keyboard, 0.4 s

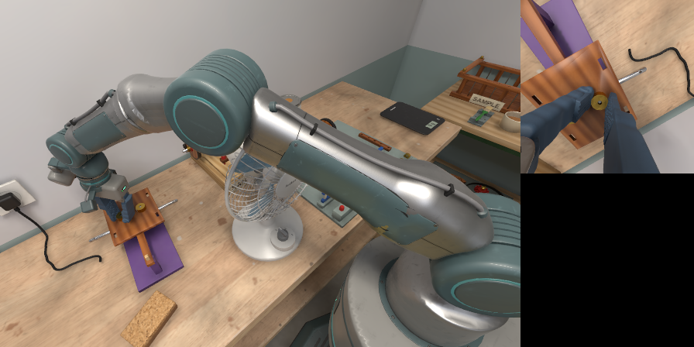R -415 556 421, -11 99 2, -98 -11 17, 23. Base. Camera 658, -3 70 71, 100 4 0

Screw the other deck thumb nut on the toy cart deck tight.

> d6 w7 e50 x4
